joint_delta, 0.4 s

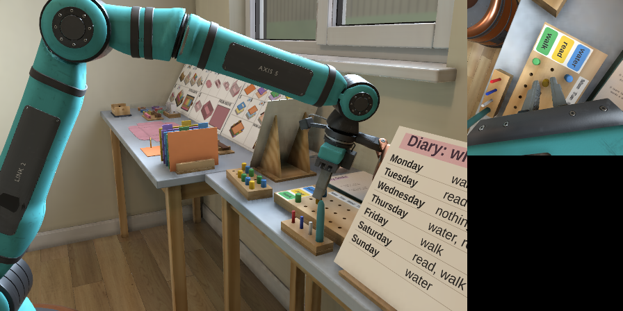R joints 33 20 90 8 84 29, 693 -370 56, -13 25 -96, 90 44 0, 21. Camera -9 -943 404, 60 75 -28, 78 -62 -2

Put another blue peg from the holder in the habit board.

R478467501505529525500
